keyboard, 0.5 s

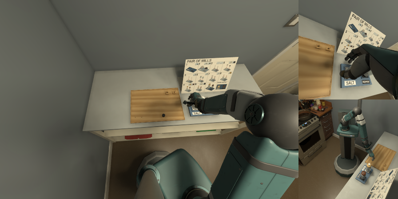R 286 711 359, -14 99 8, 42 -1 91, 38, tips 15 20 125, 24 74 126, 6 74 125. Base. Head 62 62. Camera 885, 0 88 47, 100 0 0

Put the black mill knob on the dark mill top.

> a99 f63 s27 k2 q18 l6
